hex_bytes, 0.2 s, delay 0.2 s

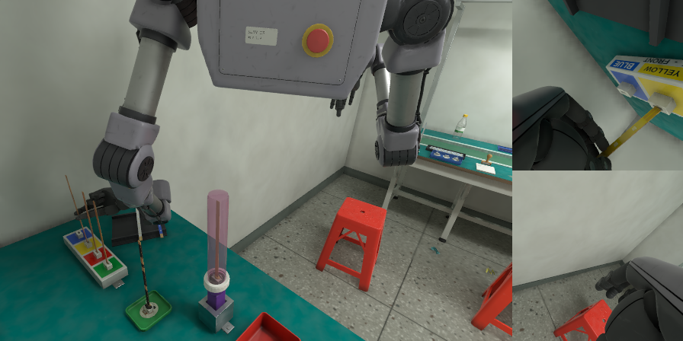R 316 228 1014, 0 100 0, 13 0 99, 96, tips 15 -12 123, 26 105 124, 5 106 125, -16 106 122, -40 102 103. L -473 515 665, -69 1 -72, 68 -31 -66, 4, tips 15 -37 124, 21 -57 125, 5 -55 125, -12 -42 56, -28 -39 52. Base. Camera 643, 3 44 90, 100 -8 0

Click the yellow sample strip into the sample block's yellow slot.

8008008008008008000008008008008008008008008008008008008008008008008258327FC80380876DFFF800800800800800800800800800800800800800800800800800800
